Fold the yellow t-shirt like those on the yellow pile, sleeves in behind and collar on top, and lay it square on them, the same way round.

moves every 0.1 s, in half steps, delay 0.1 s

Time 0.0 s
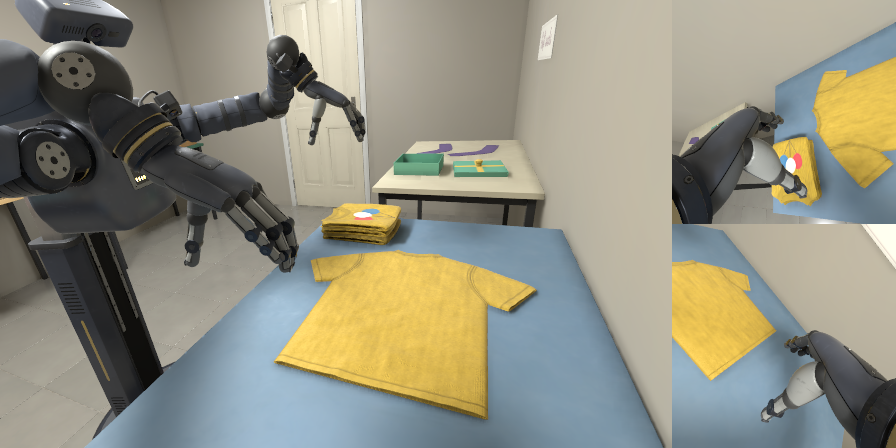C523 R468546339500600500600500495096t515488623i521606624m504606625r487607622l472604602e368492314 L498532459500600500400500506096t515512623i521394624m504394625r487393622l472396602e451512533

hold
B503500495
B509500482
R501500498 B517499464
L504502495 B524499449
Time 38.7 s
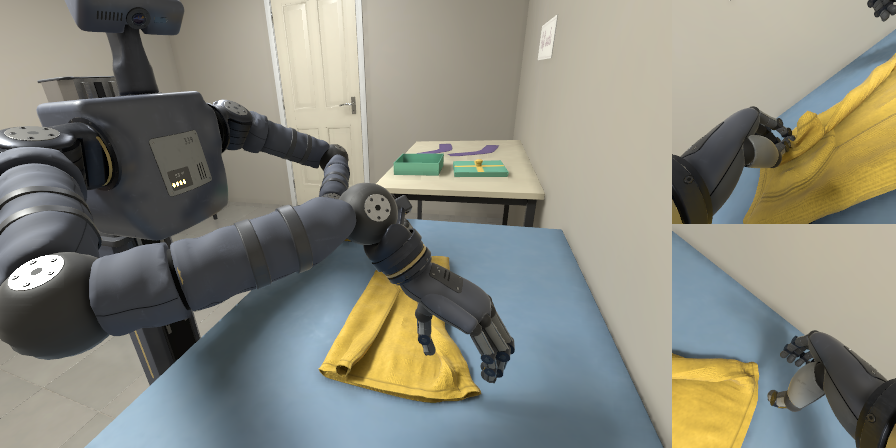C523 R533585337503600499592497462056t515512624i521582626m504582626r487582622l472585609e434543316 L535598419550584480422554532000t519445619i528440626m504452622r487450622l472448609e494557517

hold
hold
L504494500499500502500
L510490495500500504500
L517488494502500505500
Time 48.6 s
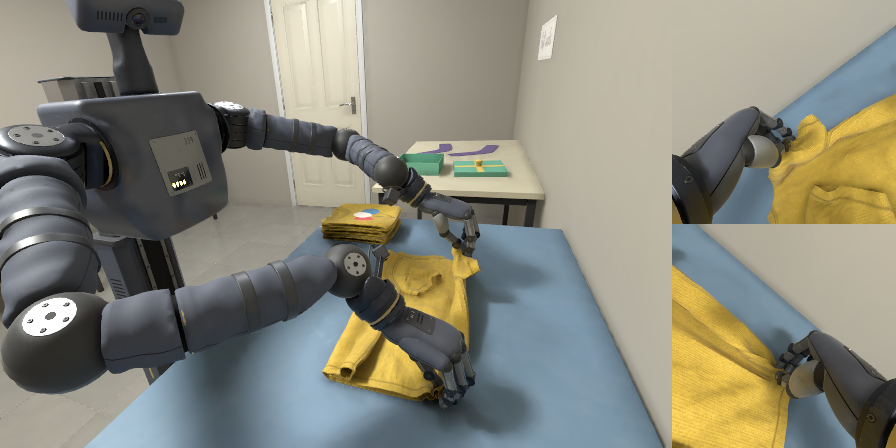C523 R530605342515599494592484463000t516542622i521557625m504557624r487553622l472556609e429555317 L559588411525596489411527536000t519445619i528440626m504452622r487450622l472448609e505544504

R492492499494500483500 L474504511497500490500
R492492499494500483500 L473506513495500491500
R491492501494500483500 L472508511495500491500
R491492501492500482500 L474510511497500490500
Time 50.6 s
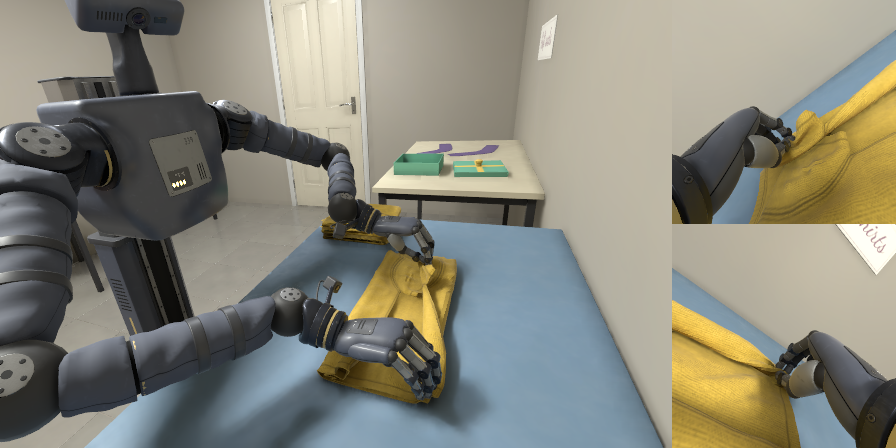C523 R524602343559577476572437471000t516543622i521557625m504557624r487553622l472555609e412568316 L542598419549585480421553532000t519445619i528440626m504452622r487450622l472448609e495556517

hold
R500498500502502501500l500501500 L497498501t501481488i492523490m500502499r500499500l500499500
R500496500502502505500t500501499i499498499m500502500r500505500l500506501 L497496501502500501500t499495496i493515494m500495501r500493501l499494501
R499494502503502508500t500489502i500507500m500508501r500512500l500509501 L497496501t498517504i496501498m500485503r500486501l499488501
R499492502505502510500t499482503i500512501m500512501r500516500l500512500 L496494500501500503500t497530506i502494498m500483503r500485500l500486500
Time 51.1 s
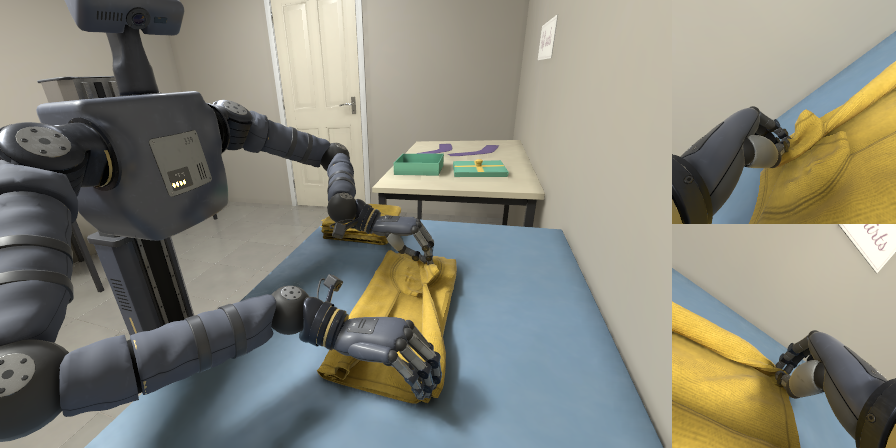C523 R524602343557579477573438470000t516542622i521557625m504558624r487554622l472556609e413567316 L541598419549585480421553532000t518445618i519437627m504452621r487448622l472446609e495556517

R499492502507500516500t500482503i500512501l501507499 L495494502502500505500t495533506i499493498m500482503l501486499
R499494504507500520500t500490501i500506500l501507499 L495494502503500508500t498522503m500488502r500492499l502492499
R499494504508500523500t500497500l500505500 L492494503505500510500t499507501i500497500m500495501l501495500
R498496506509500525500e523470492 L490494505506500513500
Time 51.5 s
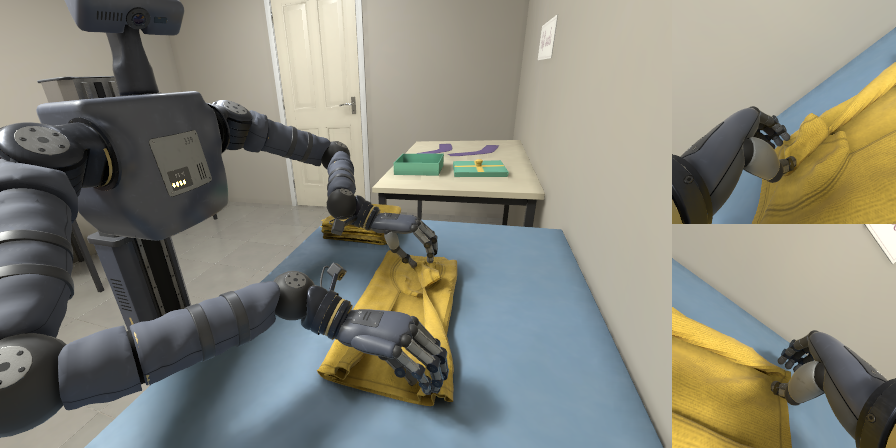C523 R524601343548585480579448467030t515524625i521569625m504569625r487569622l473568609e415564314 L540597419546587482420549533030t515476624i521431625m504432625r487433622l472430609e496555517

R495496507511500526500 L487496506505500515500t500498500
R490498509511500526500l500501500 L486496508507500516500
R486498508509500525500 L482496508508500518500
R484496507509500525500 L477496508506500517500
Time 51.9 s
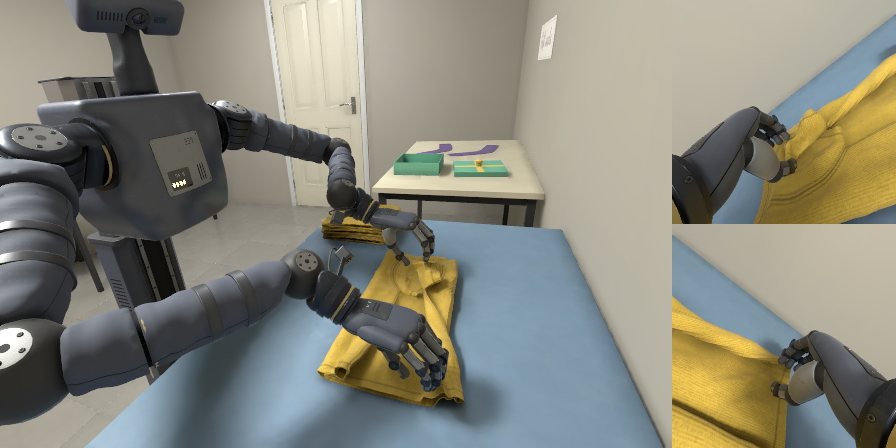C523 R522601345530594487587467463030t515524625i521569625m504570625r487570622l472571609e419559313 L537596421536592486415539535031t515476624i521430625m504430625r487430621l473428609e497552517

R479498509508500523500 L475494509507500516500e506482502
R477496510508500518500 L472494511509500516500e506482500
R475496509507500516500 L472492511506500517500e505482504
R472492511506500513500 L472488511506500517500
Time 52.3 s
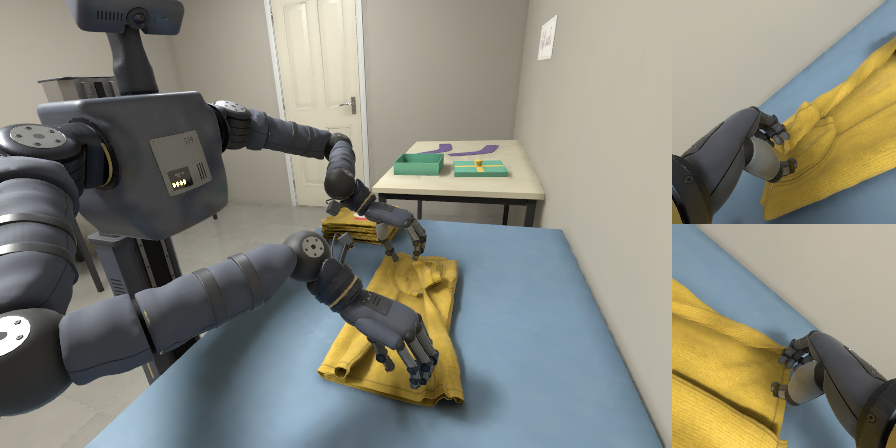C523 R517600348514599494591485462030t515524625i521569625m504570625r487570622l472572609e421556312 L531595423524597491411525537031t515476624i521430625m504430625r487430621l473428609e498548518

R472488511505500510500 L472484511507500516500
R472482511503500510500 L474480511506500513500
R474476511502500507500 L475474509506500513500
R477470510502500505500 L477472508506500513500
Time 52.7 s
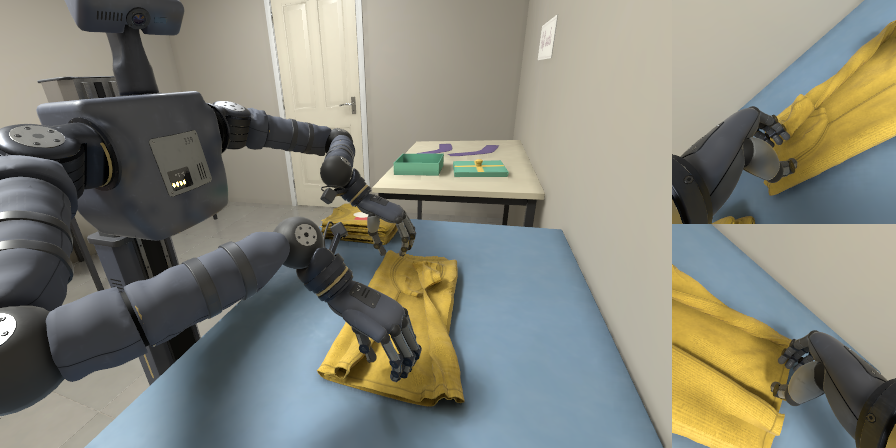C523 R510598350506600497592494461030t515524625i521569625m504570625r487570622l472572609e420554311 L525592426512599495408513538031t515476624i521431625m504430625r487430621l473428609e498545519

R482466508 L483470506505500510500
R485464505 L487468506503500508500
R490466505e501480492 L490472505502500505500
R492470503 L493478502
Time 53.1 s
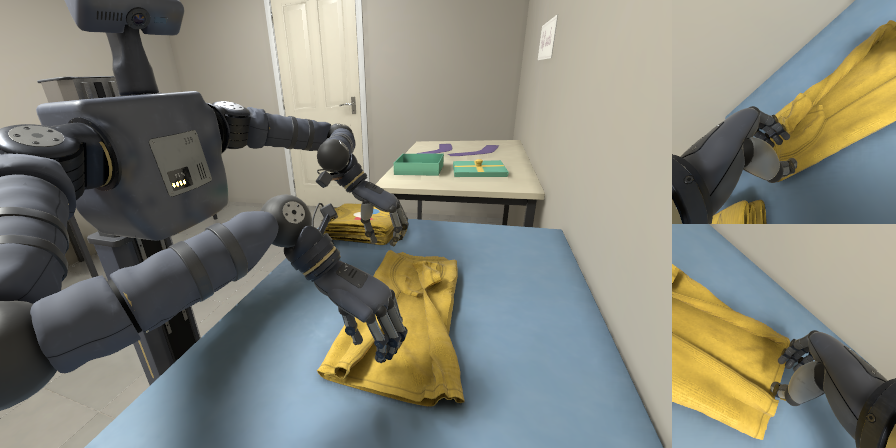C523 R506590352504600498592496461030t515524625i521569625m504570625r487570622l472572609e420551310 L520585427504600499408505538031t515476624i521431625m504430625r487430621l473428609e500542519

R497482501 L496488500
hold
hold
R504498500t500496500i500504500m500504500r500504500l500504500 L503498497501500503500t500504500i500495500m500495500r500495500l500495500
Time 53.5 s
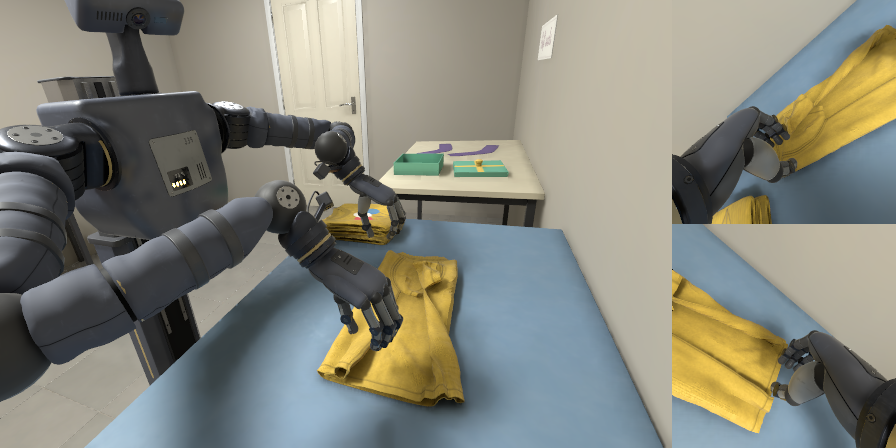C523 R505587352503600498592496461030t515524625i521569625m504570625r487570622l472572609e420549309 L519582428504600499408504538031t515476624i521431625m504430625r487430621l473428609e500540519

R507498498501498503500t500488500i500513500m500512500r500512500l500512500 L507496492500500504500t500513500i500487500m500487500r500487500l500488500
R512498496502498505500t500486500i500514500m500514500r500513500l501512500 L511496489502500505500t500521500i500479500m500482500r500482500l500483499
R515496495502500505500r500510500 L513496490502500505500t500525500i500477500m500479500r500480501l500480496
R515496495502500505500r500505500l500505500 L515494489502500507500t501522499i500479500m500475500r500478500l500482494
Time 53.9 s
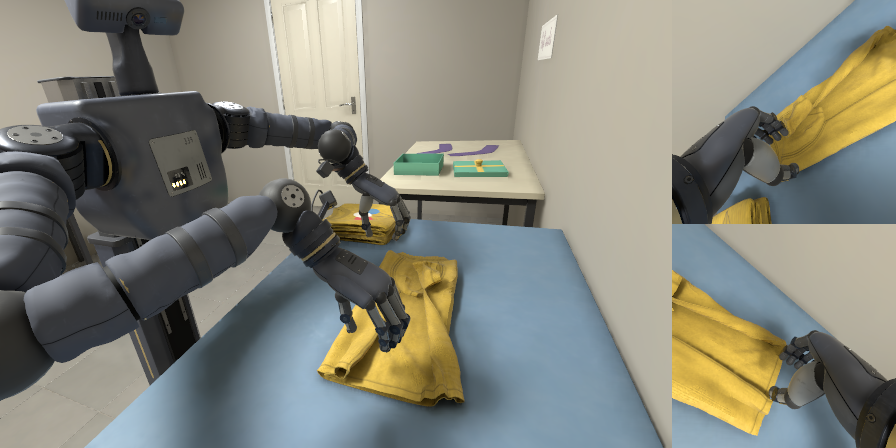C523 R507586352501600499592498462050t515515625i521580625m504580626r487580622l472582610e421548309 L520582426501600500408501538055t515488625i521418625m504419626r487418622l472416610e501540517

R517496494502500505500 L515494484503500508500t501516498l500488495
R520496493503500508500 L515494482503500508500i500494499r500490499l500492496
R523496492503500508500 L518494481505500510500t500504499i500497499r500495500
R525496491503500508500 L521494480505500510500r500497500
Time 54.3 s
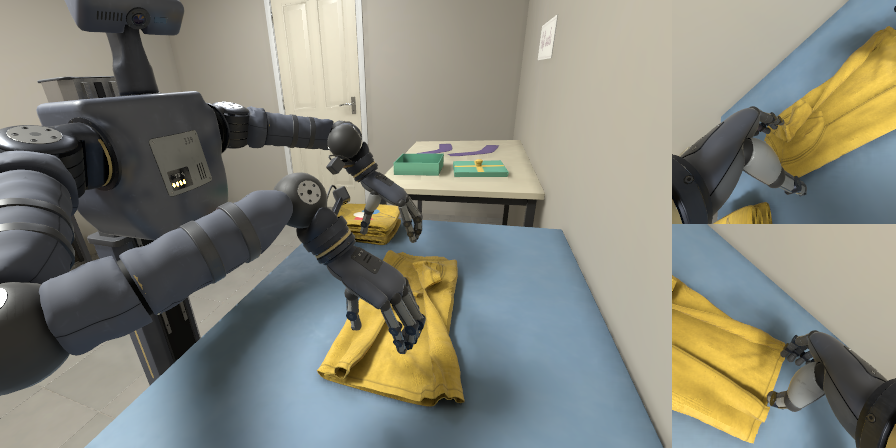C523 R510585351496600502592504462059t515510625i521584625m504584625r487585622l472587610e425547311 L524581423495600502408495538096t515511623i521397625m504394626r487396622l472398603e503539513

R524498492503500508500 L521494480505500510500
R524498492503500508500 L521494478505498510500
R527496491503500510500 L522494476504500512500e512488468
R527498491503500510500 L524496477504500512500
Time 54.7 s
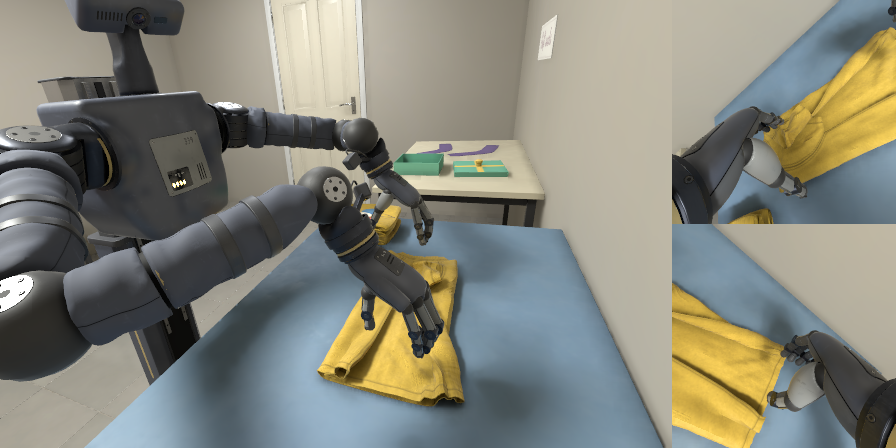C523 R516585349490599504592511462059t515510625i521584625m504584625r487585622l472587610e429546313 L528579419487599506408485537096t515512623i521396625m504394626r487393622l472396602e506538506

R527500491503500510500 L526498478504500512500
R530500490505500509500 L524500477504500512500
R530500490505500509500 L525500475505500510500
R528502489503500510500 L524502477505500510500
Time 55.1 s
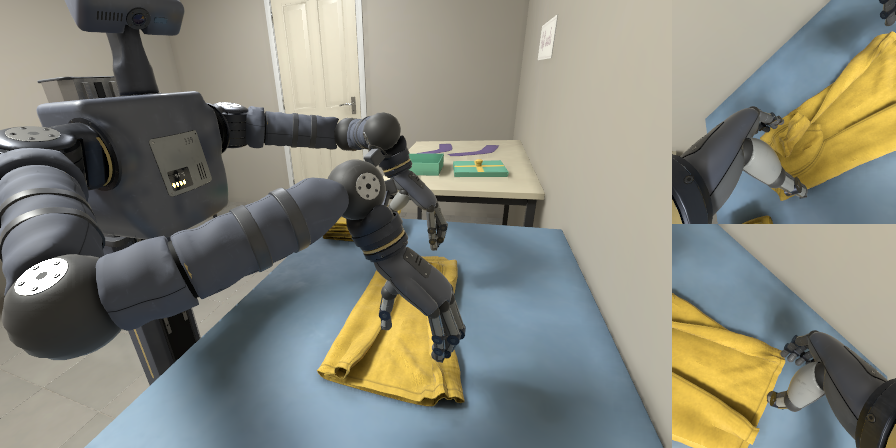C523 R522585347483598507591519463059t515510625i521584625m504584625r487585622l472587610e435544317 L533579414477597509411475537096t515512623i521396625m504394626r487393622l472396602e508536498

R528502489503500510500 L523506479505500510500
R527502491503500508500 L523510479505500510500
R524502492503500508500 L521512480505500510500
R523504492503500508500 L517514483505500510500
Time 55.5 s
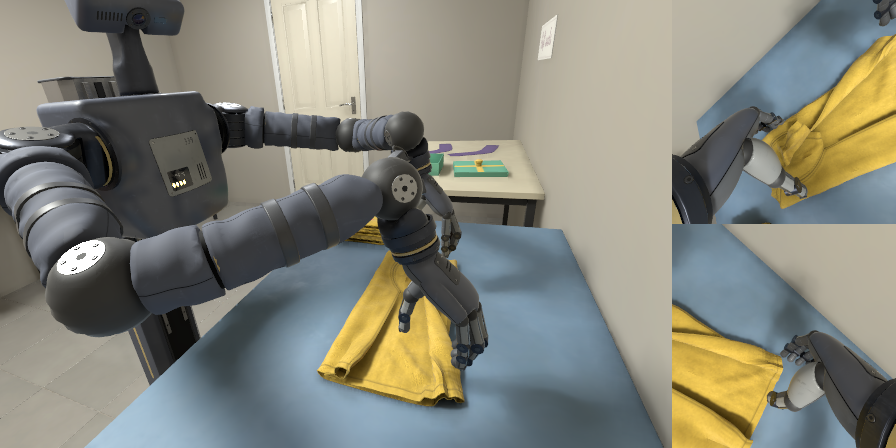C523 R528585345475596510589527463059t515510625i521584625m504584625r487585622l472587610e442542322 L538580409469594513413466536096t515512623i521396625m504394626r487393622l472396602e509536489

R521504491502500507500 L514516486503500510500
R519504495502500507500 L511518489503500508500
R517504496502500505500 L507520494503500508500
R516504493502500505500 L506518496502498507500
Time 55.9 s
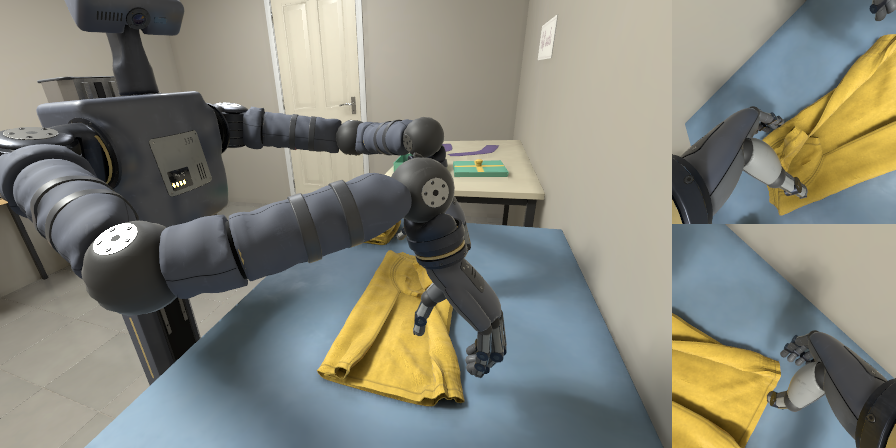C523 R532586343469594512587533464059t515510625i521584625m504584625r487585622l472587610e447540327 L541584405461591516416458535096t515512623i521396625m504394626r487393622l472396602e509537481

R513504494502500505500 L503516497502498505500
R512504498 L501514498502500505500
R510504497501500503500 L500512500
hold
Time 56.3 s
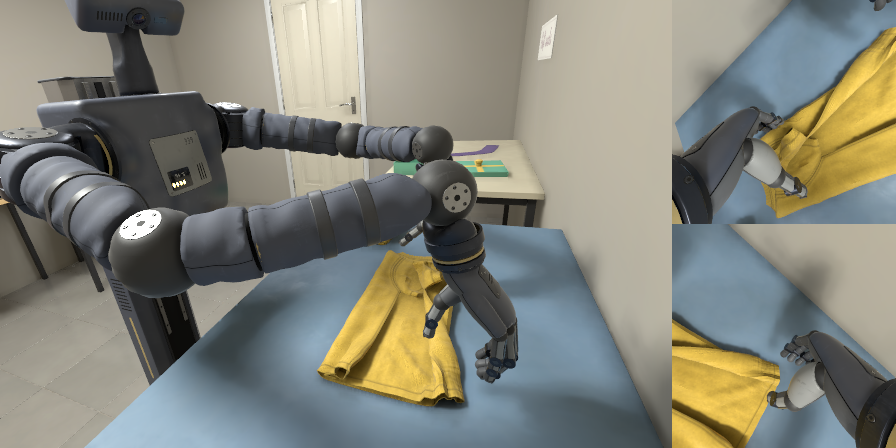C523 R535587342466593514586537465059t515510625i521584625m504584625r487585622l472587610e451539332 L542587405457588517418453533096t515512623i521396625m504394626r487393622l472396602e509538478

L500500500500500500500
hold
hold
hold
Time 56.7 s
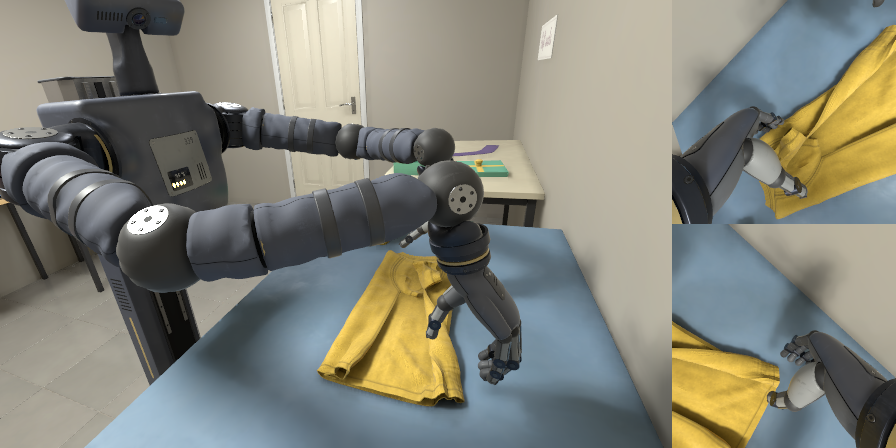C523 R536587342465593514586538465059t515510625i521584625m504584625r487585622l472587610e452539333 L542588405456588518418453533096t515512623i521396625m504394626r487393622l472396602e509538478

hold
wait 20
L497510501
L496520505
L493520506
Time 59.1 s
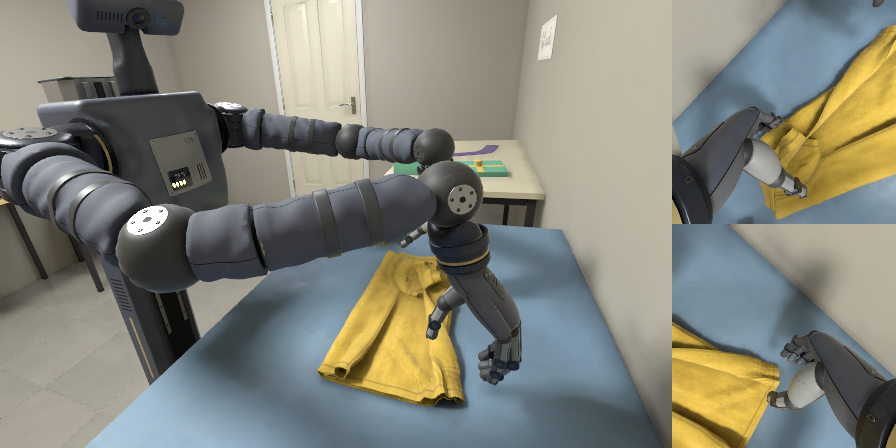C523 R536587342465593514586537465059t515510625i521584625m504584625r487585622l472587610e452539333 L542589405456588518418453533096t515512623i521396625m504394626r487393622l472396602e509539478

R500500500 L491514507
L488506508
L486500509
L484494509e502492516
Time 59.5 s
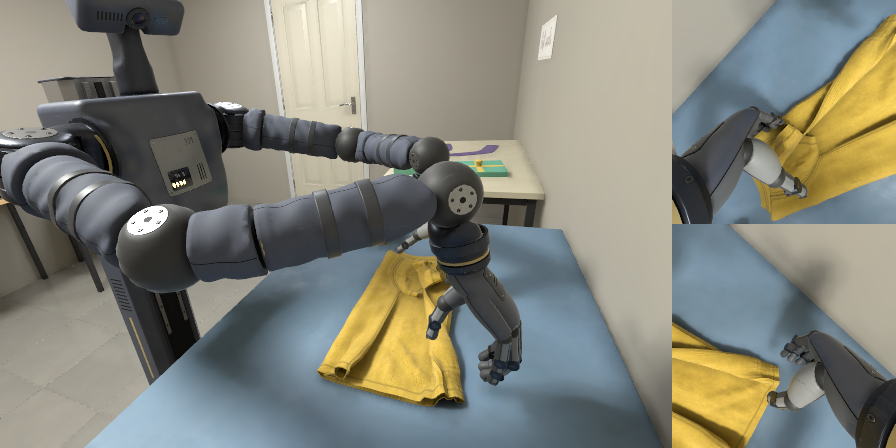C523 R536587342465593514586538465059t515510625i521584625m504584625r487585622l472587610e452539333 L540592406456588518418453533096t515512623i521396625m504394626r487393622l472396602e508541480

L481488510
L480484512
L477484510
L476486512
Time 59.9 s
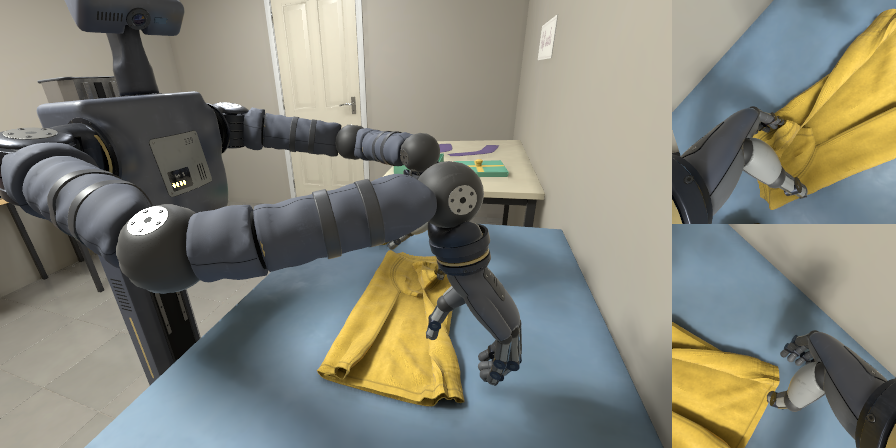C523 R536587342465593514586538465059t515510625i521584625m504584625r487585622l472587610e452539333 L536590409456588518418453533096t515512623i521396625m504394626r487393622l472396602e509539485

L473490513
L473494513
L473496513
L471500514
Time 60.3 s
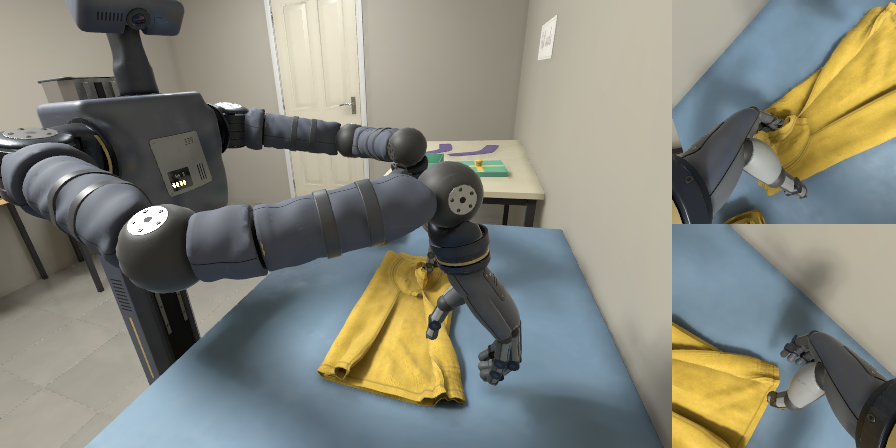C523 R536587342465593514586538465059t515510625i521584625m504584625r487585622l472587610e452539333 L530588411457588517418453533096t515512623i521396625m504394626r487393622l472396602e508539489

L471504514
L471508512
L474510511
L475514509
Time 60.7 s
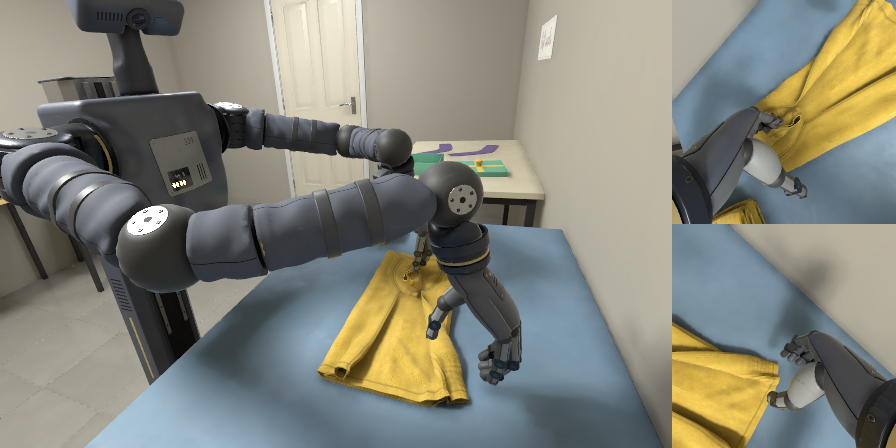C523 R536587342465593514586538465059t515510625i521584625m504584625r487585622l472587610e452539333 L524588414457588517418453533096t515512623i521396625m504394626r487393622l472396602e508541494

L477516508
L483518506
L490520505
L492518503
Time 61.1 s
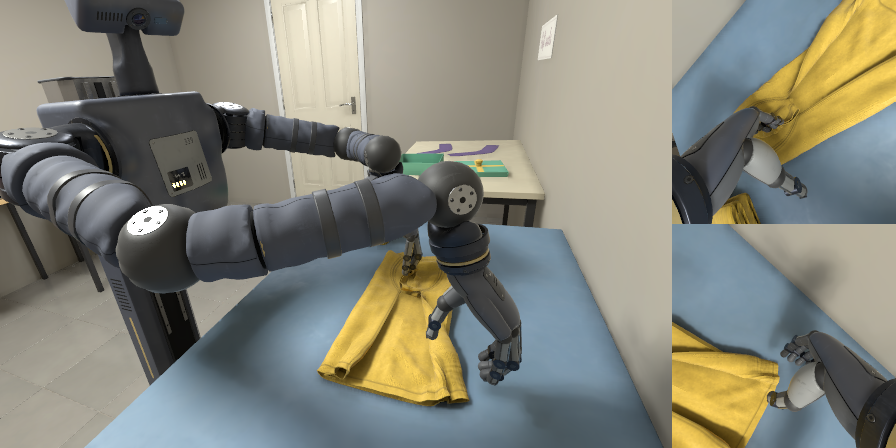C523 R536587342465593514586537465059t515510625i521584625m504584625r487585622l472587610e452539333 L519592416456588518418453533096t515512623i521396625m504394626r487393622l472396602e507543496

L496514500
L498508499
L500502500
hold
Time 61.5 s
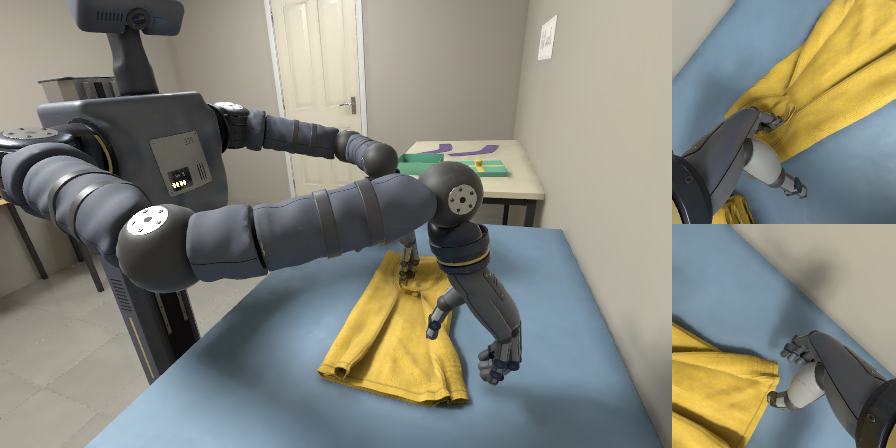C523 R536587342465593514586537465059t515510625i521584625m504584625r487585622l472587610e452539333 L518595417456588518418453533096t515512623i521396625m504394626r487393622l472396602e506544497

hold
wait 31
R500500504500498500500t500495500i500505500m500505500r500505500l500503499 L499494502501502498500t500489502i500506501m500506500r500506500l500504502
R501500509499494502500t500486500i500514501m500514500r500514500l500510497 L499488502500502496500t500483502i500512501m500512500r500512500l500509505
R501500513499492502500t500479498i500518500m500521500r500519500l500513495 L500484504498500495500t500484501r500511500
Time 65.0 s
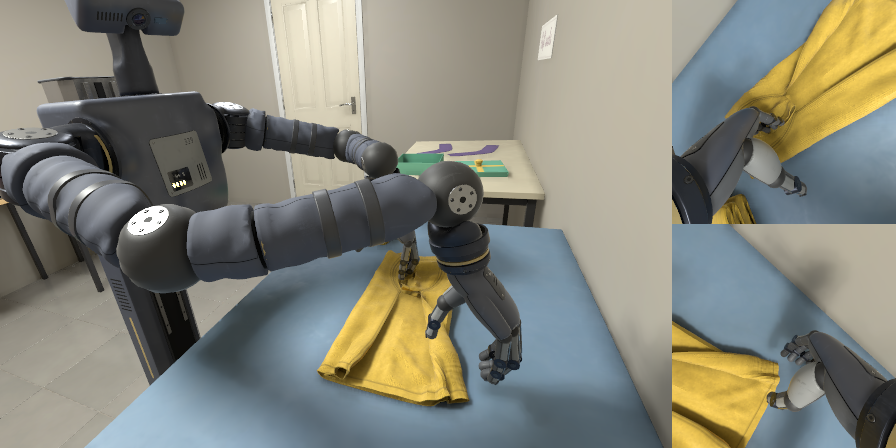C523 R536587342465593514586538466064t515507625i521587625m504587625r487588622l472589609e452539333 L518594417457589518418454534093t515507624i521400626m504397626r487397622l472398604e506544497

R502500516501492503500l500512495 L502480507498500495500t500489500i500506499m500511500r500511500l500506503
R501502520501490503500i500508498r500509499l500508496 L502478512497500492500t500490500i500507499m500511500r500511500l500508503
R502502522501490503500 L501476513497500492500t500494500i500509500m500512500r500511500l500510502
R502504522500488504500t500499500 L502476516497500492500t500494500i500510500m500510500r500510500l500510501
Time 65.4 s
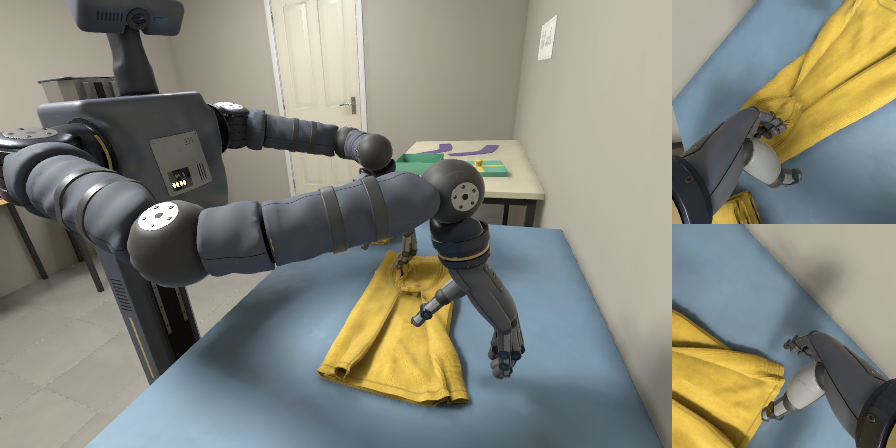C523 R536588346462592512588539472096t515489623i521604625m504606626r487606622l472603603e453539335 L519590419462591516416459535064t515491625i521412626m504412626r487412622l472409608e506543500

R501504524500486504500l500501499 L503476519497500490500i500504500m500505500r500505500e498480527
R501506526500486504500 L504476523495500490500i500504500m500503500r500503500l500503500
R501510526500486504500 L505478526495500490500t500498500i500502500
R501512526500486504500 L506480528497500490500t500489499i500506499m500504499
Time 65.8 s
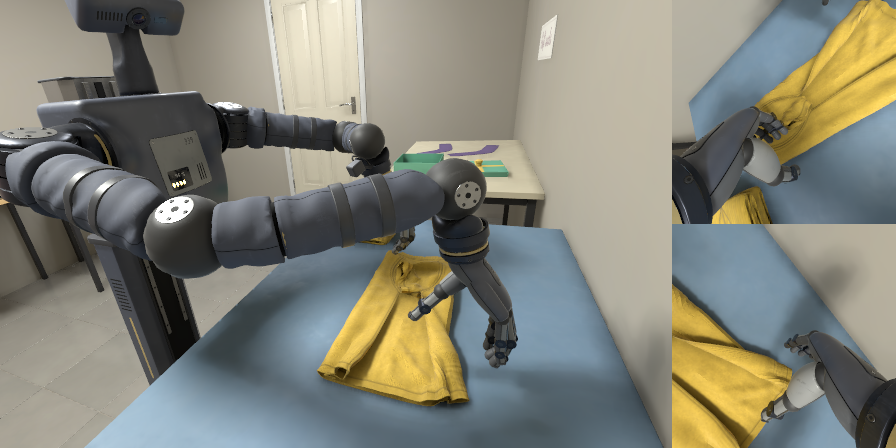C523 R536589351458590508589543482096t515488623i521606624m504606625r487607621l473602604e456538339 L520585423469594513413466536052t515487625i521419626m504420626r487419622l472417609e505539505

R502514522500486504500 L506482528497500490500t500497500i500502500m500502500
R501516520501486503500 L506484528495500490500t500502500i500499500m500499500
R500516517501488503500 L506486528495500491500i500498500m500498500
R499518514501490503500 L504488527497500492500m500499500
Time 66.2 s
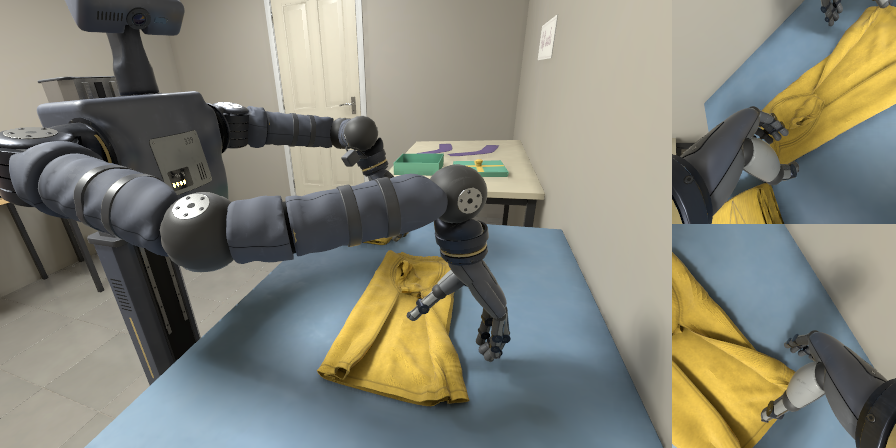C523 R537592356455589504589545491096t515488623i521606624m504606625r487607621l473601604e458539343 L522581429476597510411474537048t515484624i521421626m504421625r487420622l472418609e503537513

R497518512501490503500 L503490525498500493500
R497518507 L504492523498500493500
R499516504 L503492519498500493500
R499512502 L502494516498500495500
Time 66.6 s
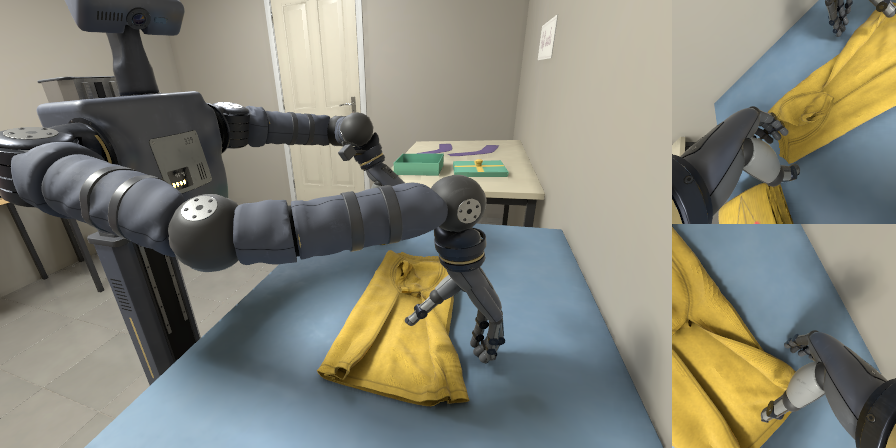C523 R536596358453588502588547497096t515488623i521606624m504606625r487607621l473601604e459541346 L523579435482598508409480537050t515486624i521421625m504421625r487420622l472418609e500536520

R499510502 L502496512497500497500
Re501496498 L502498507
hold
hold
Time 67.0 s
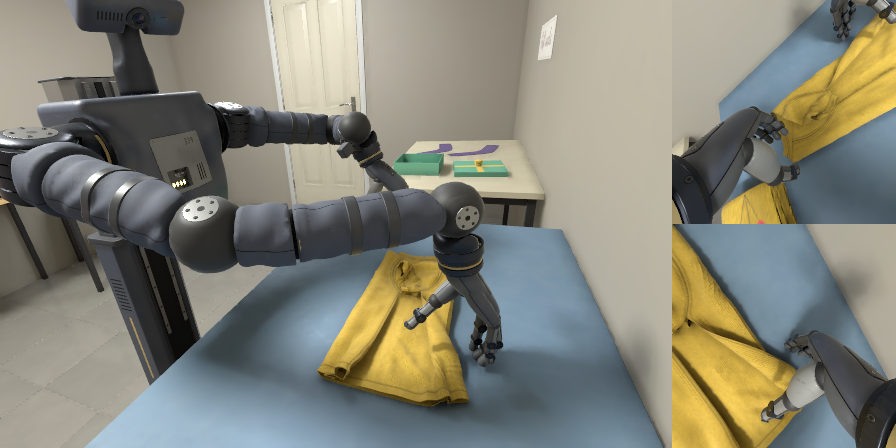C523 R536598358453588502588547496096t515488623i521606624m504606625r487607621l473601604e458541346 L523578437484598507409483538050t515486624i521421625m504421625r487420622l472418609e499536523

hold
R490502498
R479502498
R473502498
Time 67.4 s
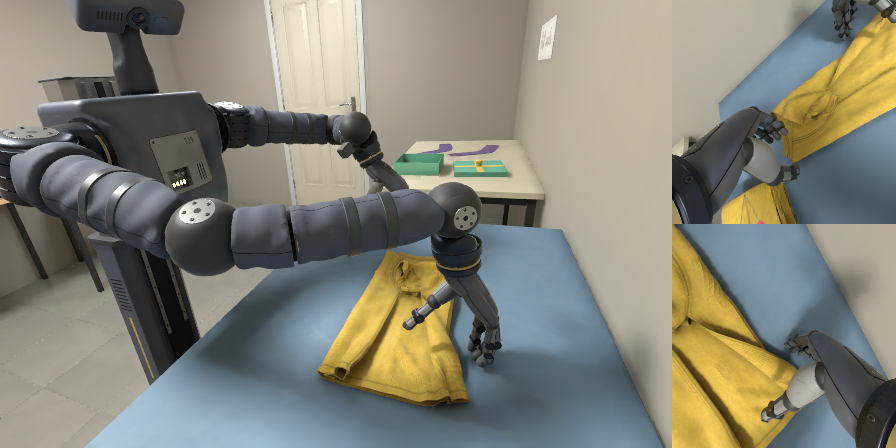C523 R535598358453588502588547496096t515488623i521606624m504606625r487607621l473601604e458541344 L523578437484598507409482538050t515486624i521421625m504421625r487420622l472418609e499536523

R472500500499500502500
R476498501
R480494503
R480490501
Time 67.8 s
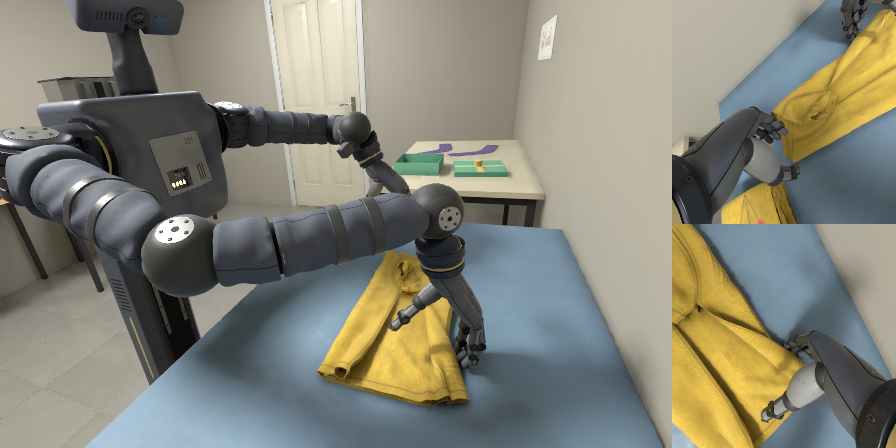C523 R529598358453588501588547496096t515488623i521606624m504606625r487607621l473602604e454544338 L523578437484598507409482538050t515486624i521421625m504421625r487420622l472418609e499536523

R481488499
R481486499
R478484500
R477484499
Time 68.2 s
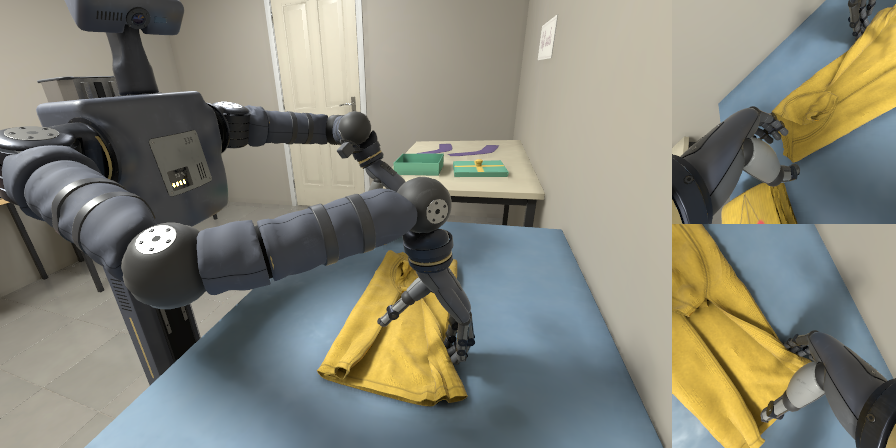C523 R525595358453588501588547496096t515488623i521606624m504606625r487607621l473602604e451544334 L523578437484598507409482538050t515486624i521421625m504421625r487420622l472418609e499536523

R475484499
R471486497
R468490498
R467496496
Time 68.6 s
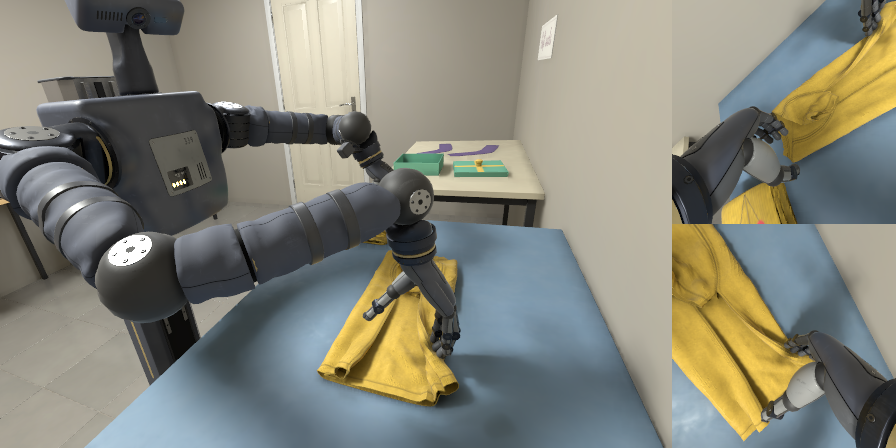C523 R519592358453588502588547496096t515488623i521606624m504606625r487607621l473602604e447545329 L523578437484598507409482538050t515486624i521421625m504421625r487420622l472418609e499536523

R468500494
R471504491
R474508490
R480508492e483500483
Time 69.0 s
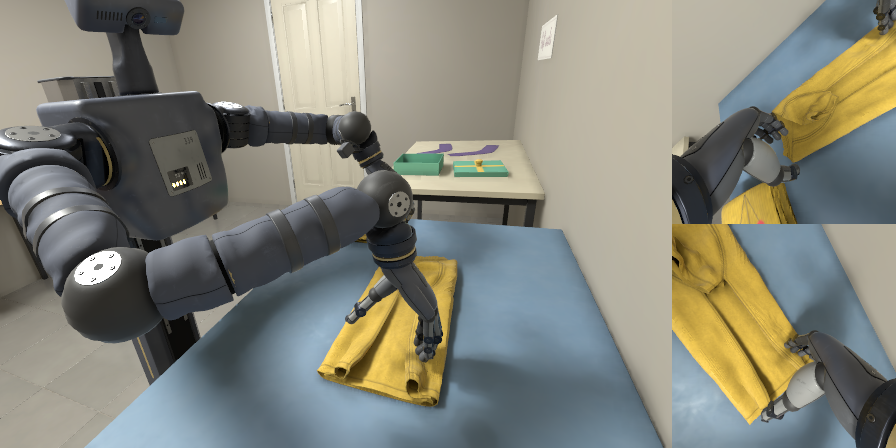C523 R512592357453588501588547496096t515488623i521606624m504606625r487607621l473602603e442546324 L523578437484598507409482538050t515486624i521421625m504421625r487420622l472418609e499536523

R487506495
R493502495
hold
R500500500
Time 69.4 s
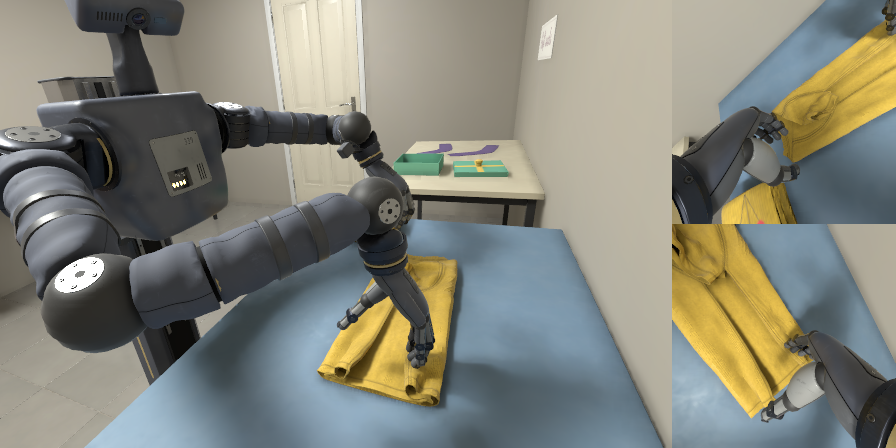C523 R510593355453588502588547496096t515488623i521606624m504606625r487607621l473602603e439547321 L523578437484598507409482538050t515486624i521421625m504421625r487420622l472418609e499536523

hold
hold
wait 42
R503500488
R505500476501500498500
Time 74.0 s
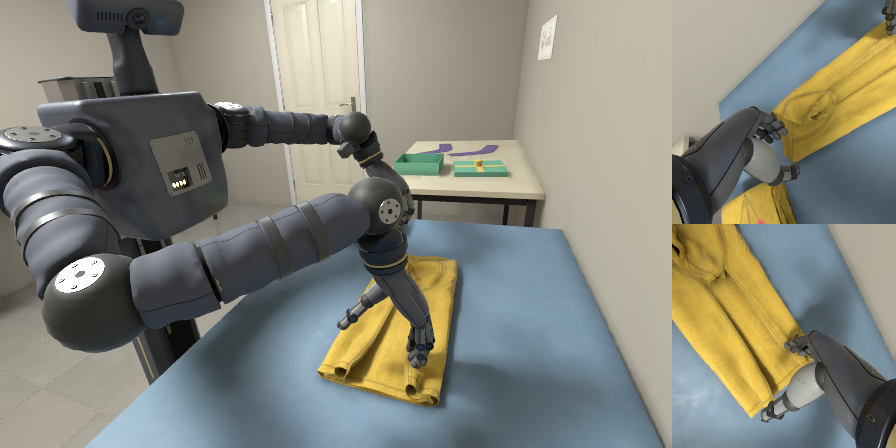C523 R510594355453588502588547496096t515488623i521606624m504606625r487607621l472603603e439547321 L523578437484598507409482538050t515486624i521421625m504421625r487420622l472418609e499536523

R507502466
R502504462
R495504470
R488504482
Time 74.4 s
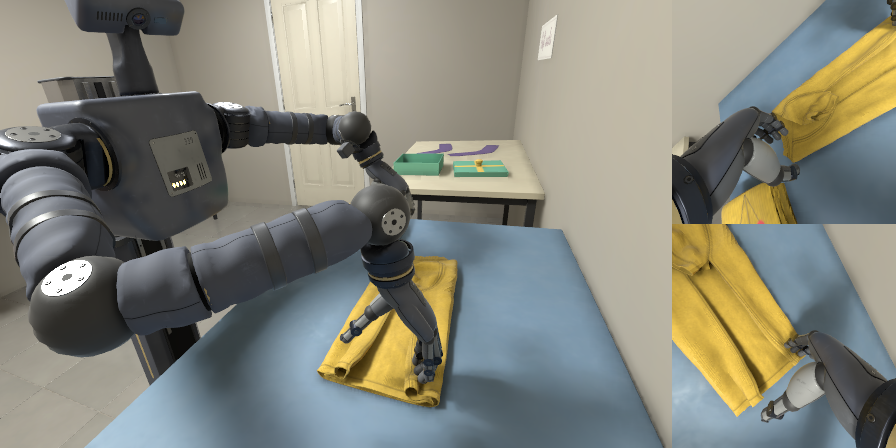C523 R510594348453588502588547496096t515488623i521606624m504606625r487607621l472603603e437546319 L523578437484598507409482538050t515486624i521421625m504421625r487420622l472418609e499536523

R481506493
R480508496
R482510502
R485510505
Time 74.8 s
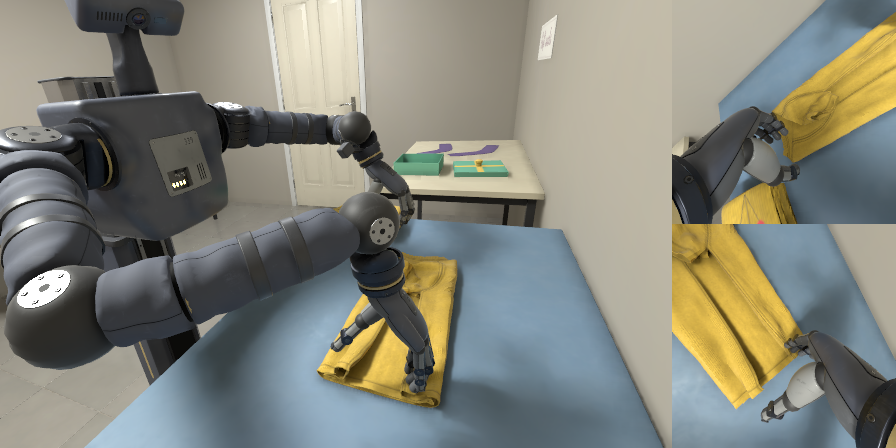C523 R507595346453588502588547496096t515488623i521606624m504606625r487607621l472603603e434547317 L523578437484598507409482538050t515486624i521421625m504421625r487420622l472418609e499536523

R488508504
R492508503
hold
hold
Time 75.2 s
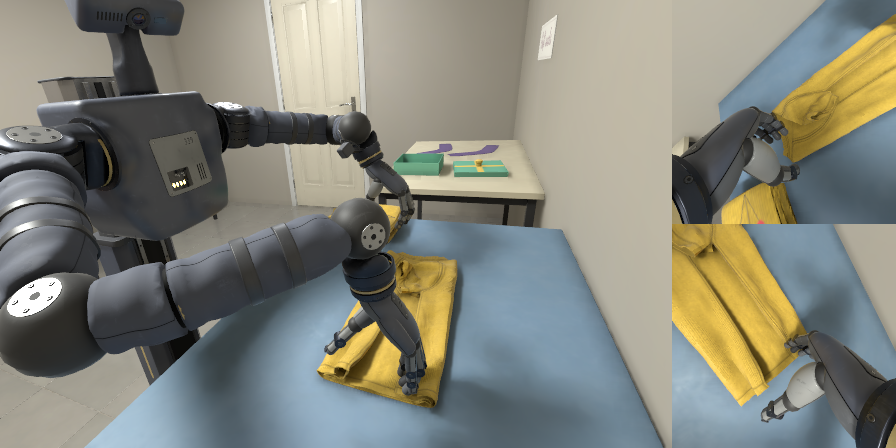C523 R505597347454589502588547496096t515488623i521606624m504606625r487607621l472603603e432548316 L523578437484598507409482538050t515486624i521421625m504421625r487420622l472418609e499536523

R498492499
R496480500
R499464502
R505452504500498500500
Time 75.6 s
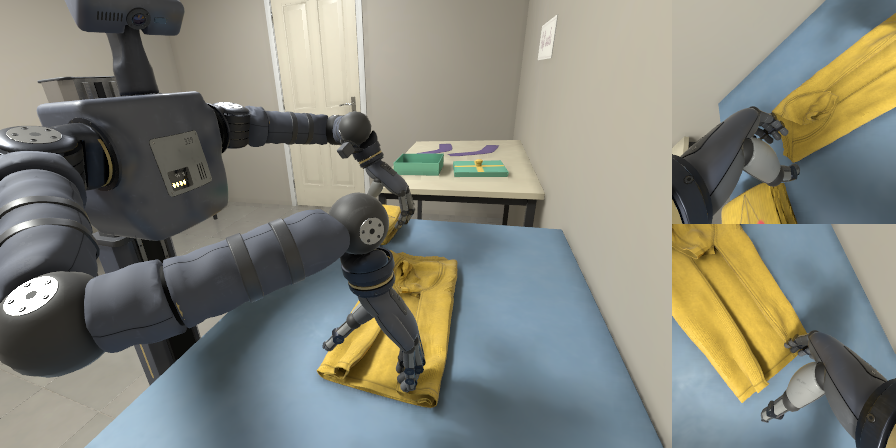C523 R504595347453588502588547496096t515488623i521606624m504606625r487607621l472603603e431548315 L523578437484598507409482538050t515486624i521421625m504421625r487420622l472418609e499536523

R509450504500494494500
R511456504501490487500
R506472502500492489500
hold
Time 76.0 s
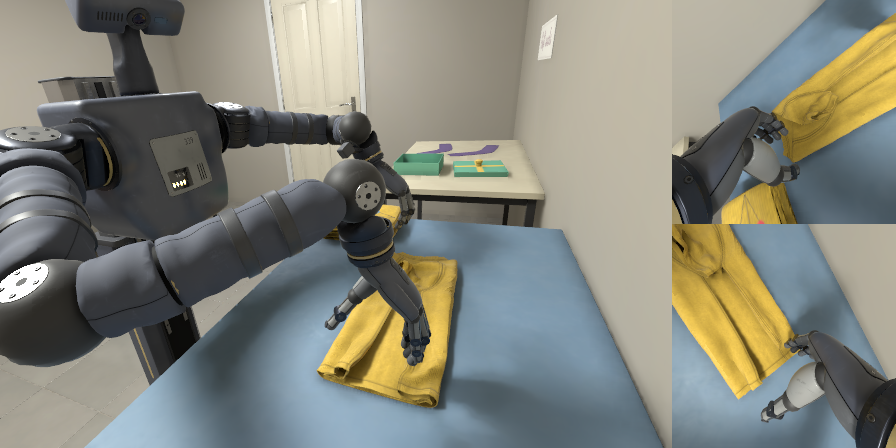C523 R506585348459591500591541501096t515488623i521606624m504606625r487607621l472603603e432544315 L523578437484598507409482538050t515486624i521421625m504421625r487420622l472418609e499536523

hold
hold
hold
R498500499
R497500497 L499500497 B501500502
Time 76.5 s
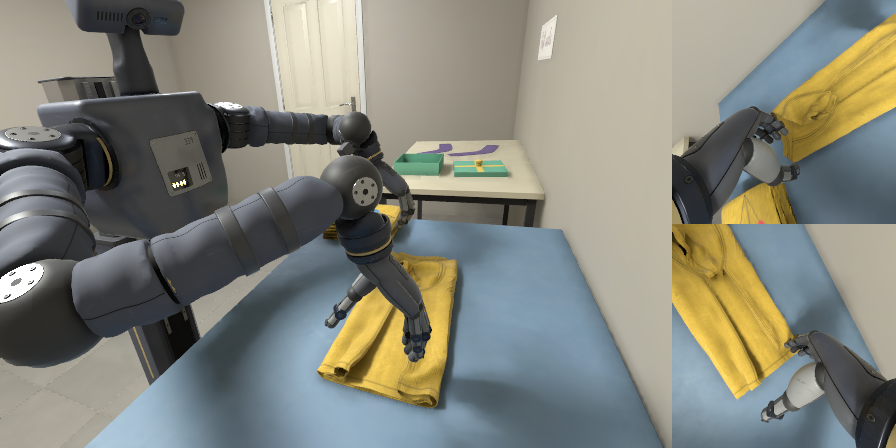C523 R506584348459591499591541501096t515488623i521606624m504606625r487607621l472603603e432544314 L523578437484598507409482538050t515486624i521421625m504421625r487420622l472418609e499536523

R495500496500502500500 L498500495500502500500 B501500505
R494500498 L498500495 B502500508
R491500496500502500500 L495500496500502500500 B502500510
R486500492500502500500 L493500491 B503500512
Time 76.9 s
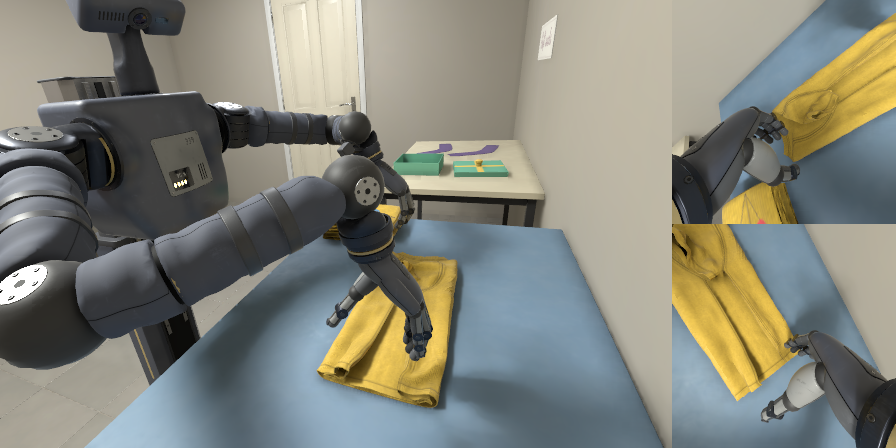C523 R507584349460591499591540502096t515488623i521606624m504606625r487607621l472603603e433544314 L523578438484598507409482537050t515486624i521421625m504421625r487420622l472418609e499536524

R482500486500504500500 L492500486500504500500 B503500514
R479500483500506500500e479492483 L493500480500506500500 B504500515
R476500480500506500500 L492500477500506500500 B504500517
R473498476500506500500 L492500476500506500500 B505500519
